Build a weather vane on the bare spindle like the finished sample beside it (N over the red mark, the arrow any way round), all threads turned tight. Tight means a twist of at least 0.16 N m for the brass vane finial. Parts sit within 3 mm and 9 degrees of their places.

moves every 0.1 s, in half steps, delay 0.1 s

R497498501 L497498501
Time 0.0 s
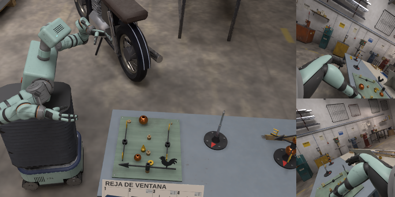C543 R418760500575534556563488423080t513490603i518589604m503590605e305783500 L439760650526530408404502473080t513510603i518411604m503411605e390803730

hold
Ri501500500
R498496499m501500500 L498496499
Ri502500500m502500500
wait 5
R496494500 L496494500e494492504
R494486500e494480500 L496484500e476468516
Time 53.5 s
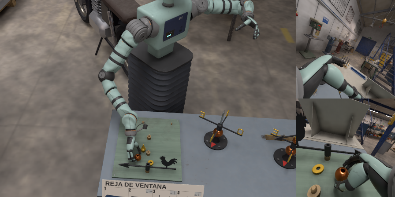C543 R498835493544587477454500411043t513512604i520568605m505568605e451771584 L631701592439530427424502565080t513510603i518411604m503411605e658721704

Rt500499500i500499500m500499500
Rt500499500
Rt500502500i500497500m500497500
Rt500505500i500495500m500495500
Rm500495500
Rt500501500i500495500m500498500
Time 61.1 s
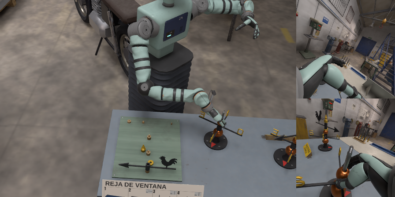C543 R609803530546586523545500410032t513517605i520561605m505562605e505768558 L631701593439530427424502565080t513510603i518411604m503411605e658721704

Rt500499500i500501500m500501500
Rt500499500i500502500m500502500
Rt500499500i500502500m500502500
Rt500498500i500503500m500503500
Rt500497500
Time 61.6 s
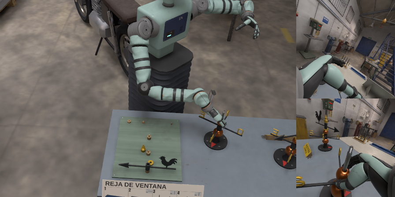C543 R609803531546586523544500410037t513514605i520564605m505565606e505768558 L631701593439530427424502565080t513510603i518411604m503411605e658721704

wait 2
Ri500501500
R492488499t500497500i500504500m501503500
R483470493
R471450488t500501500i500499500m500499500
R458430482499500502500
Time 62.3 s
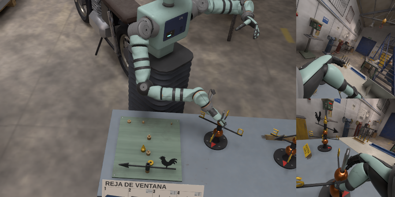C543 R608800530546586523544500410046t513510605i520569605m505569606e504768557 L631701593439530427424502565080t513510603i518411604m503411605e658721704

R447418476498498504500
R438416472497494507500
R434418470496494509500
R433418469495494511500
R431418469495492511500e450434464
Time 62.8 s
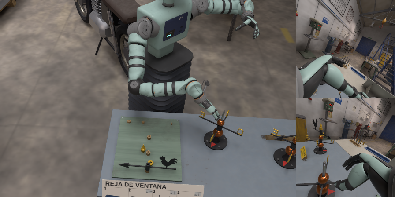C543 R593779523542588522547500412041t513512605i520566605m505567606e492758549 L631701593439530427424502565080t513510603i518411604m503411605e658721704

R429420468493492510500
R422440465493492512500
R414470462494490515500
R411504460494490515500
R417536461493492512500
